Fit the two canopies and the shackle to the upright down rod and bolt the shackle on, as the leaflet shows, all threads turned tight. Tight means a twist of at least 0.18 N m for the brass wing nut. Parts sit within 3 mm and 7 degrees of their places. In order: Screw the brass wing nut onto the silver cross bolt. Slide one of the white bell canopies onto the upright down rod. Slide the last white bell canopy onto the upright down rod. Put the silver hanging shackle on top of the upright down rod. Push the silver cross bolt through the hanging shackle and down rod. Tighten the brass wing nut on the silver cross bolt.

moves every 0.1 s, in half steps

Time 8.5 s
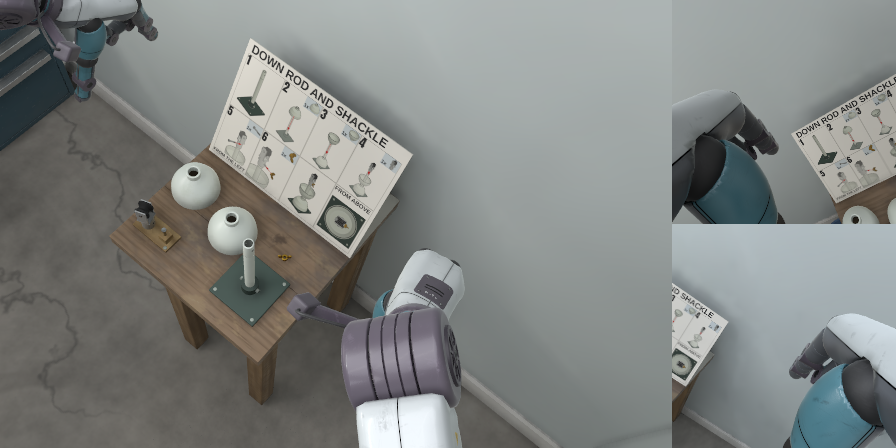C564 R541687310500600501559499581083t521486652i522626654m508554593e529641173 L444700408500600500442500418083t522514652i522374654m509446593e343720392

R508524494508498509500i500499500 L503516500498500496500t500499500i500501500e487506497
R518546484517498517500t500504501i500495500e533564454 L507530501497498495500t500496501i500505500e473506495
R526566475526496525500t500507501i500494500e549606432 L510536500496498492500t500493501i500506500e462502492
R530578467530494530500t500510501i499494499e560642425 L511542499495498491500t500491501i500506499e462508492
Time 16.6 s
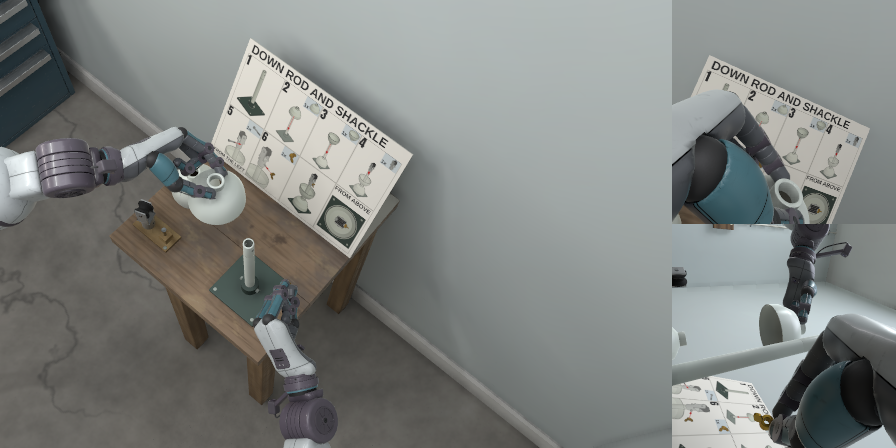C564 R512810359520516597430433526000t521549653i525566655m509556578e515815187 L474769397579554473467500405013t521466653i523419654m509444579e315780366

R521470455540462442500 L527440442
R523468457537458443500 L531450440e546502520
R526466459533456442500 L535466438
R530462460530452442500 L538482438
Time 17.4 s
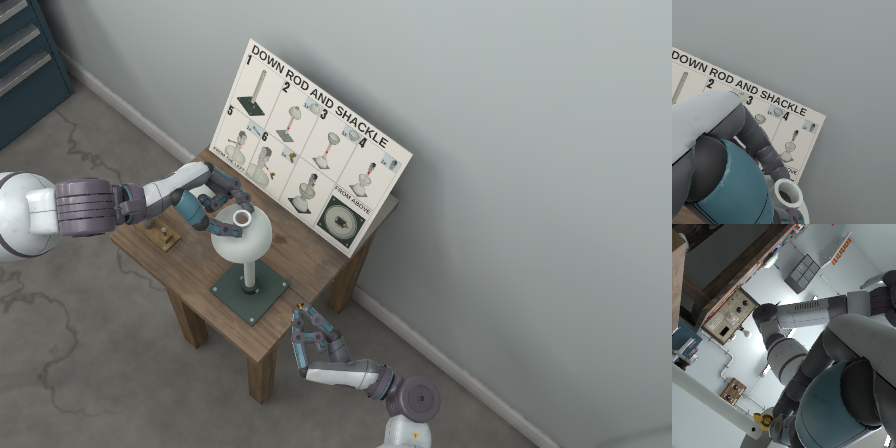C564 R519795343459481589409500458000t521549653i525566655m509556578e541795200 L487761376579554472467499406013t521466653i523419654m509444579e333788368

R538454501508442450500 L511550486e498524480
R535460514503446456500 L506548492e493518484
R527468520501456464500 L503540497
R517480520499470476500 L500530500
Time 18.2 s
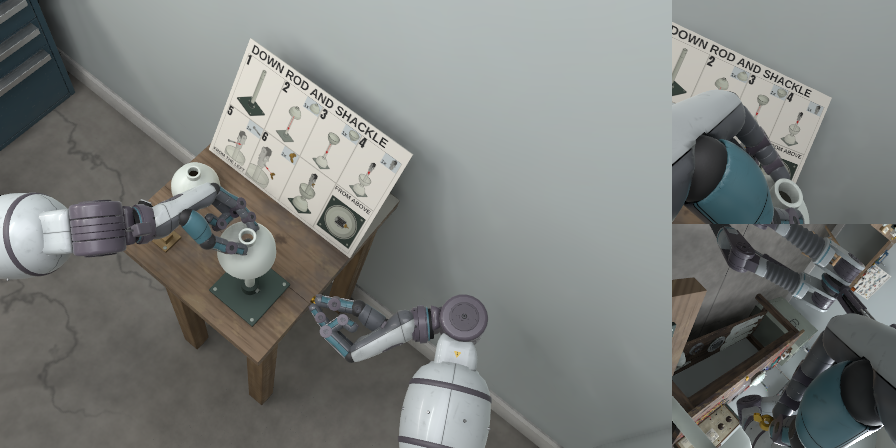C564 R525786344418503557447534422000t522549653i525566655m509556578e551779228 L489774373579554471467499406013t521466653i523419654m509444579e332793363

Lt503486497
hold
Ri501494498
hold
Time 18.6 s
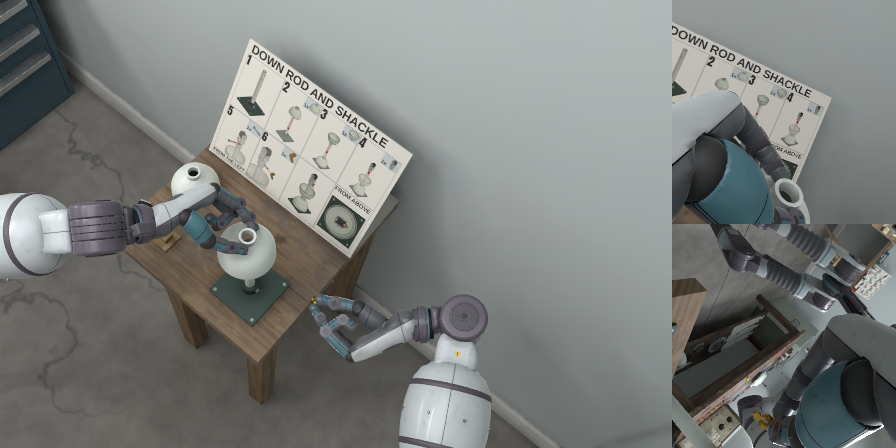C564 R526786344418503558447534423000t522548653i525567655m509556578e551779228 L489774373579554472467499406013t522466653i523419654m509444579e332793363

Lt501491498i501509498m500500499
Lt501495499i501506499
hold
hold
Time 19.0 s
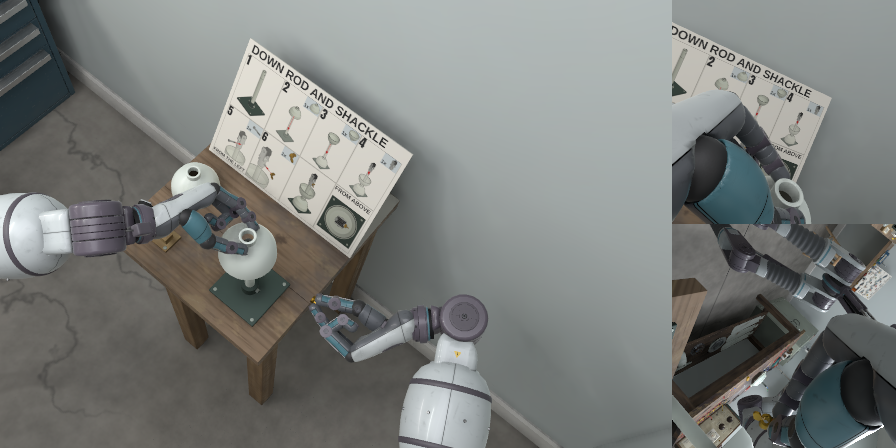C564 R526786344418503558447534423000t522548653i525567655m509556578e551779228 L489774373579554472467499406014t522466653i523419655m509444578e332793363

L500506500501500498500
L501514498
L501524498500500497500
L501532498499500494500
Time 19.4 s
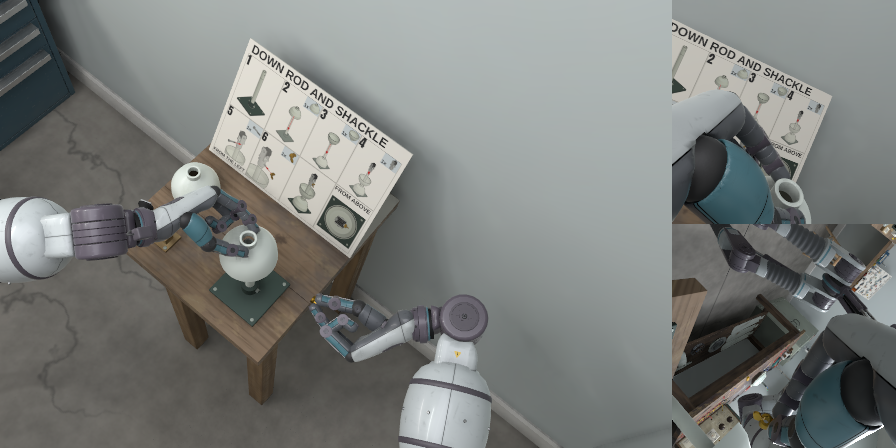C564 R526786344418503558447534423000t522548653i525567655m509556578e551779228 L489777373580553472467500406014t522466653i523419655m509444578e331795362

L500544500
L500556500e485518477
L500576500e482522472
L500596500e481530463
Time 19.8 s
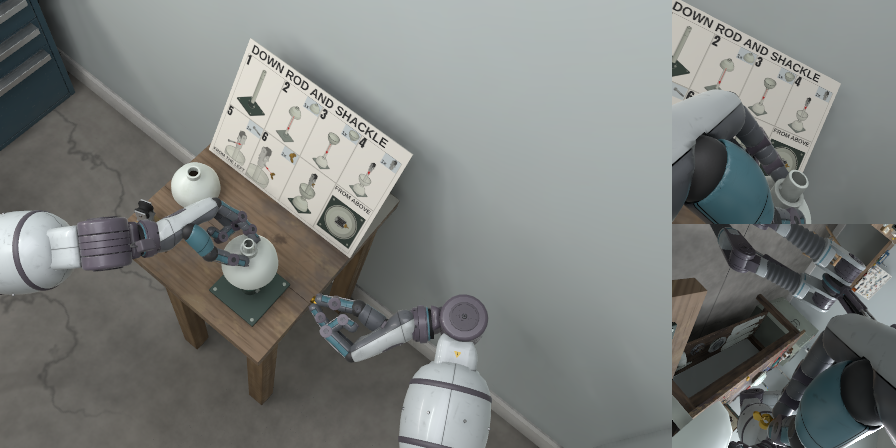C564 R526786344418503558447534423000t522548653i525567655m509556578e551779228 L489790373580552472466501406014t522466653i523419655m509444578e328799357

L500606500i501507498m500500501e482534456
L500608500t501492499i501509498e485534456
L500606500t501490498i501510498e489532457
L500602500t501489497i501511497e492532460
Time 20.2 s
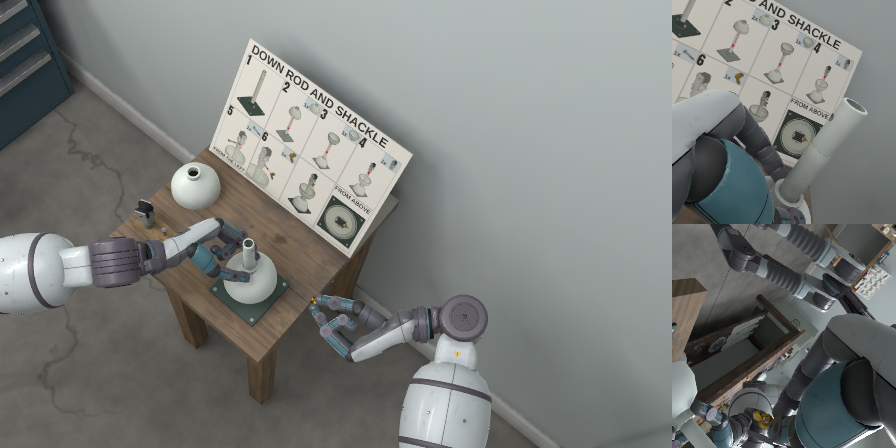C564 R525786344418503558447534423000t522548653i525567655m509556578e551779228 L489812373580552471466500406014t522466653i523419655m509444579e325805349

L500578500t501487497i502513497e497524469
L500556500t501486497i502515496e498518477
L500532500500498500500i502514496e500510487
L500518500t501491498i501510497m500500499e501506493
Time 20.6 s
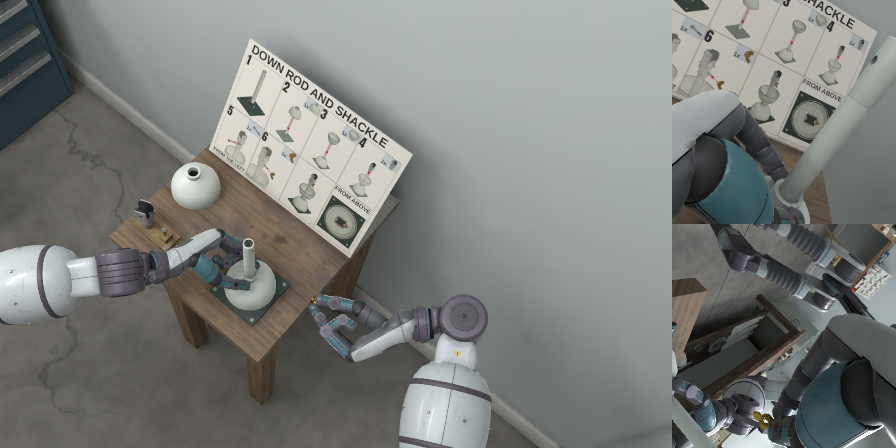C564 R526786344418503558447534423000t522548653i525567655m509556578e551779228 L489822373581552472467501406013t522466653i523419655m509444579e324809344

Lt501495499i501506499e501504496
L500502500
hold
Rt501506498 Li501506498
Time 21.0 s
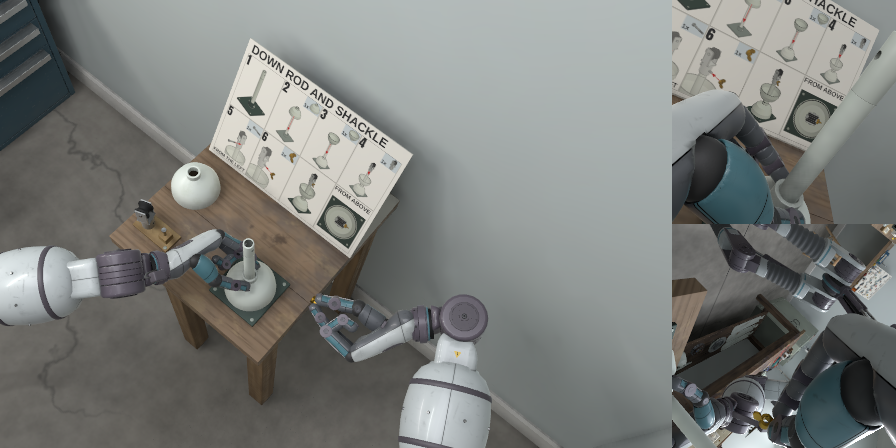C564 R526786344418503558447534423000t522548653i525567655m509556578e551779228 L489823373581552472467500406014t522466653i523419655m509444578e324809343

hold
Lt500497499i500503499
Lt499500500i500500501
Lt500501500
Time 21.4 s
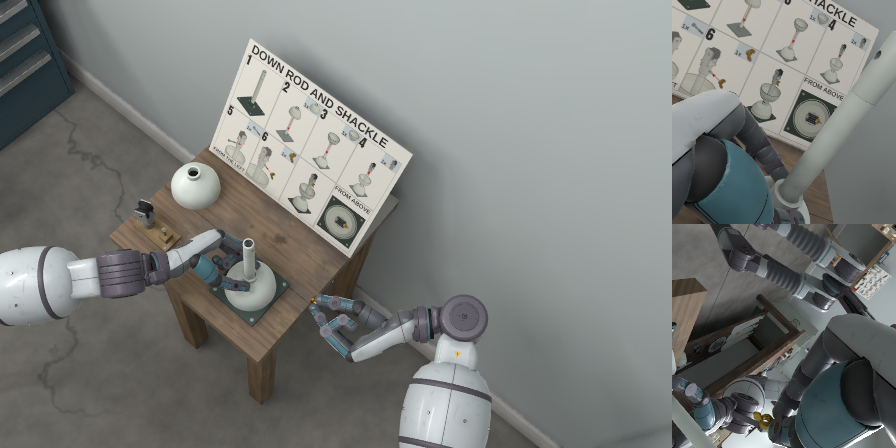C564 R526786344418503558447534423000t522548653i525567655m509556578e551779228 L489822373581552472467500406015t521467653i523418655m509444578e324810343

Li500499500
Lt501501500
Lt501501500i500499500
Lt500505500i499495500m500500501
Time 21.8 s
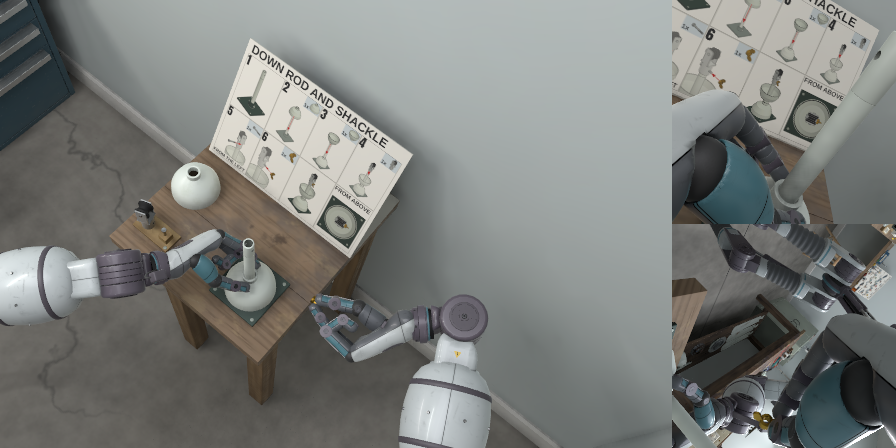C564 R526786344418503558447534423000t522548653i525567655m509556578e551779228 L489822373581552472467500406018t522469653i523417655m509444578e324810343

Lt500504500m500501507
Lt500502500
Lm500500507
Lm500500507
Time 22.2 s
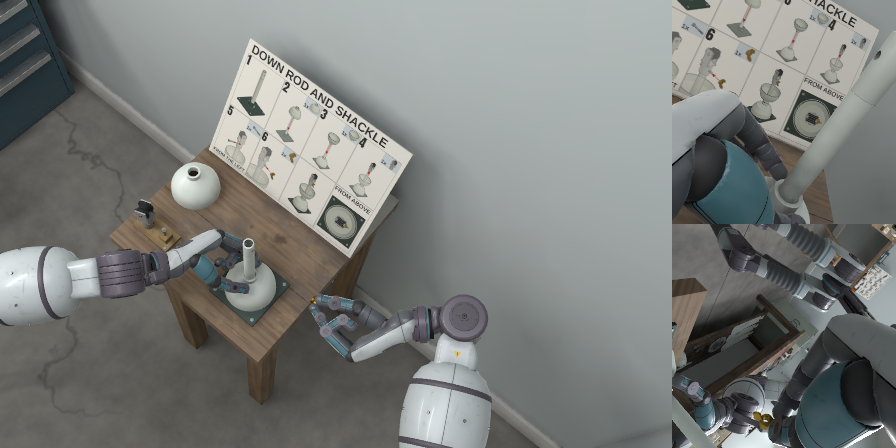C564 R526786344418503558447534423000t522548653i525567655m509556578e551779228 L489822373581552472467500406022t522472653i522412655m509445587e324810343

Lm500500506
Lm500501504
Lm500500502
Lm500500502
Lt500498500i501504500
L493496502t500495500i501507500
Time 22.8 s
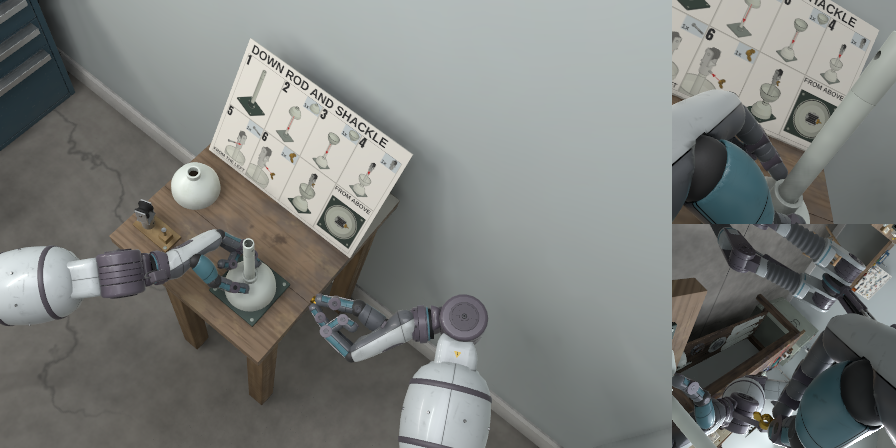C564 R526786344418503558447534423000t522548653i525567655m509556578e551779228 L489822373581552472467500406021t522471653i522413655m509446593e324810343

L483490504t500501500i500499500
L467480509t500506500i499493499
L450470510498502499500
L427460507498502496500
